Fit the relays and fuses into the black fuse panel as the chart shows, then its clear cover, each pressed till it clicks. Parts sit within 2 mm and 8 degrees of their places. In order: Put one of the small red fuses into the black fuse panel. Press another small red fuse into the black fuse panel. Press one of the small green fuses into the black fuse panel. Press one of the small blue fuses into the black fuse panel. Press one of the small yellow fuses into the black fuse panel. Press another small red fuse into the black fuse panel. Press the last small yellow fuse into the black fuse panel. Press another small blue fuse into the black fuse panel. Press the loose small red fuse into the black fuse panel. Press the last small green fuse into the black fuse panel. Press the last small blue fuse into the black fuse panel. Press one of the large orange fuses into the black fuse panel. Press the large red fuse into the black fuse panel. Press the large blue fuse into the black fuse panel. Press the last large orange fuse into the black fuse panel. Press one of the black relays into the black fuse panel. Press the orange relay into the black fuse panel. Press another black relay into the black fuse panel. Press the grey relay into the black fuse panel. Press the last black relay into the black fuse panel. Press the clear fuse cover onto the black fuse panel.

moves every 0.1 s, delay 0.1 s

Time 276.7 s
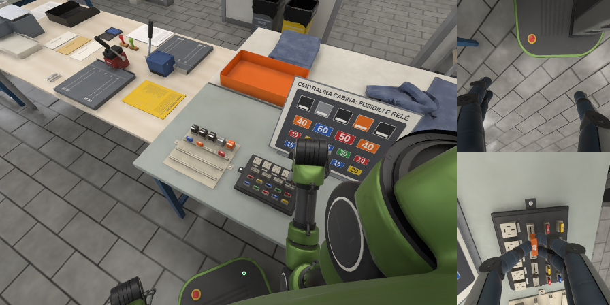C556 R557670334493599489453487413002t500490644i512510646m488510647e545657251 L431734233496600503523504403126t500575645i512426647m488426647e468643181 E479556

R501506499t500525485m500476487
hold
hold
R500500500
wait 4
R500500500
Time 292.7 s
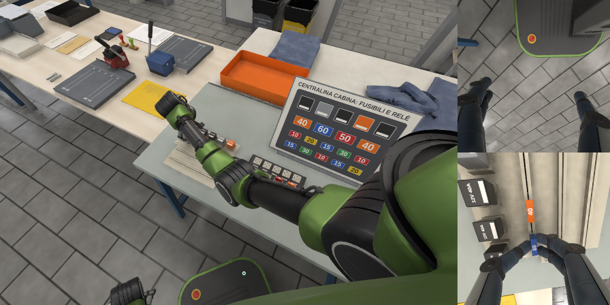C556 R458681390496600492451491413004t500490645i512510647m488511646e506632313 L431734233496600503523504403126t500575645i512426647m488426647e469642181 E479556

R501492499
R501485499t500526484
R501476499
R506470496m500478489
R515466491
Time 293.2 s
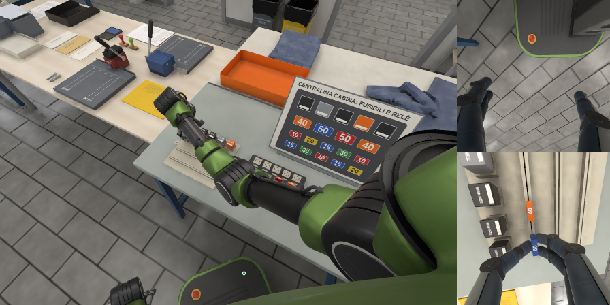C556 R458676390496600492451491413003t500491644i512510647m488511646e506631313 L431734233496600503523504403126t500575645i512426647m488426647e469643180 E479556

R529472483
R543481476499500500500
R553491470
R558497467
R559500466499500500500
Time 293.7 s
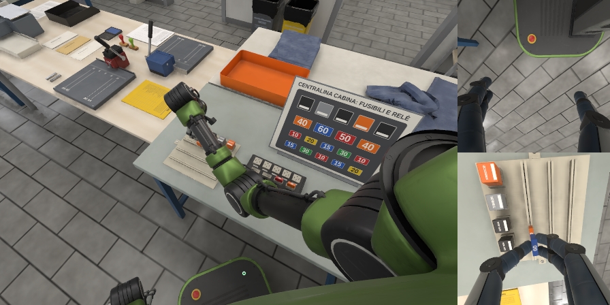C556 R472667382495600492451491413003t500491644i512510647m488511646e513639307 L431734233496600503523504403126t500575645i512426647m488426647e469642181 E479556

R559500466
R559500466499500500500
R559500466498499500500
R559500466
R560500466t500525486i500477488
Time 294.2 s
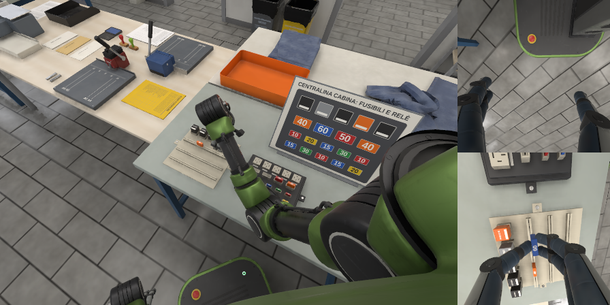C556 R496667368495599491452490413003t500491644i512510647m488511646e528650294 L431734233496600503523504403126t500575645i512426647m488426647e469643181 E479556

R559500466499500500500
R559500466
R558499466499500500500
R557499467
R554500469
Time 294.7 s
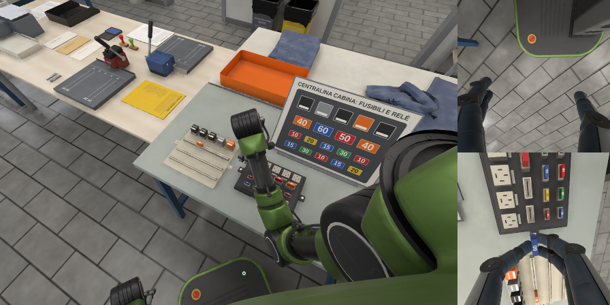C556 R517668356494599490452489413003t500491645i512510647m488511646e540656279 L431734233496600503523504403126t500575645i512426647m488426647e468643181 E479556

R548503472499500500500
R537507478
R524513486
R513515492
R506513496
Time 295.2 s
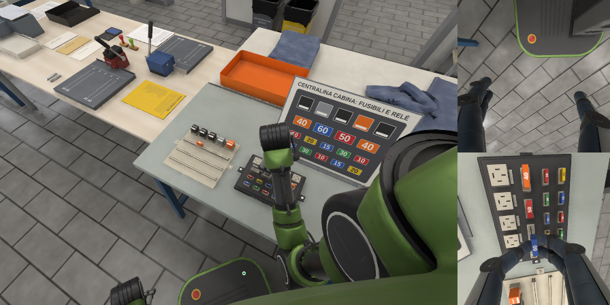C556 R536670345494599489452487413003t500491645i512510647m488511646e546657265 L431734233496600503523504403126t500575645i512426647m488426647e468643181 E479556

R502508498
hold
R500501500
hold
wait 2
Ri500476487m500477488
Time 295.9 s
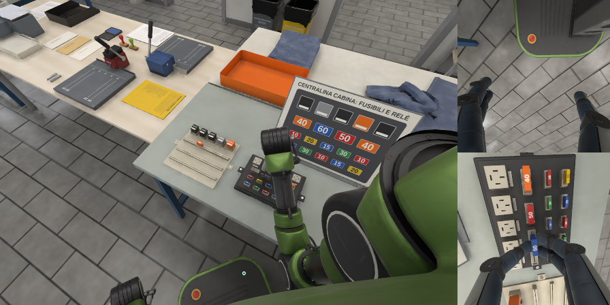C556 R537673345494599489452487413003t500491645i512510647m488511646e547657262 L431734233496600503523504403126t500575645i512426647m488426647e468643181 E479556

R499500500
hold
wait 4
R501500500499501500500
R501502500
R500504500
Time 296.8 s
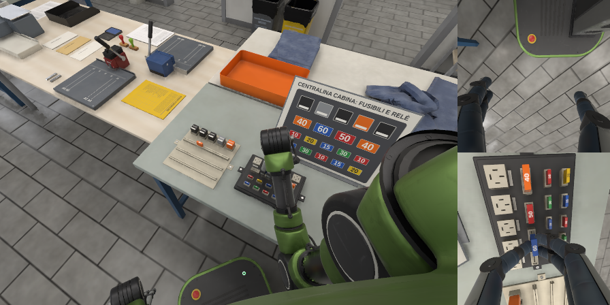C556 R537673345494599489452487413003t500491645i512510646m488510646e547657262 L431734233496600503523504403126t500575645i512426647m488426647e468643181 E479556

R500506499
R500506499
R500507499
R500507499
R500509500
